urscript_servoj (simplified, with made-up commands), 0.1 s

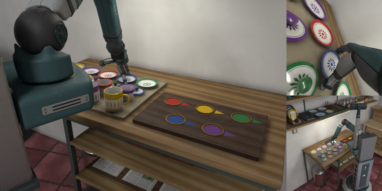R joints -37 55 103 -19 -22, 531 359 18, 23 -12 -97, 57 82 4, 96, tips 15 -19 119, 21 113 120, 4 114 121. Torso joints 734. Base. Camera -105 -607 484, 55 71 -44, 79 -61 0
servoj([-0.6495, 0.9530, 1.8050, -0.3381, -0.3916])
rq_move(0)
set_thumb([0.015, -0.019, 0.119])
set_index([0.021, 0.113, 0.120])
set_middle([0.004, 0.114, 0.121])
set_torso([0.734])
set_base([0.000, 0.000, 0.0000])

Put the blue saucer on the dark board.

set_thumb([0.016, -0.011, 0.122])
set_index([0.022, 0.107, 0.122])
set_middle([0.004, 0.108, 0.122])
set_base([0.000, 0.000, 0.0002])
